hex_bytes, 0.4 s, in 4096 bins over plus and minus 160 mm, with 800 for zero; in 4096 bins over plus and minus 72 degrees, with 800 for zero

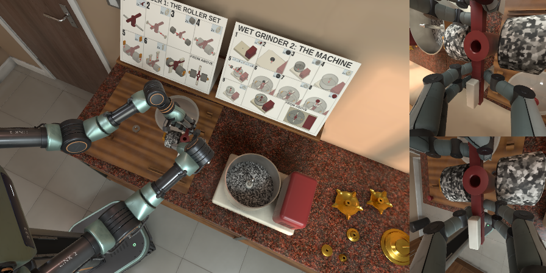R -91 983 347, -33 88 34, 88 41 -22, 10, tips 0 -14 145, 12 15 146, -12 11 146. L -67 981 436, 44 88 -19, -83 47 28, 13, tips 0 17 145, 12 -14 146, -12 -14 146. Base. Camera 1300, 0 92 38, 100 0 0

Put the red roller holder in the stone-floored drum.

7FF8057FF800800800FFF8008008008008008008008008008017FC803800800800FFF80080080080080080080080080086C7907F6
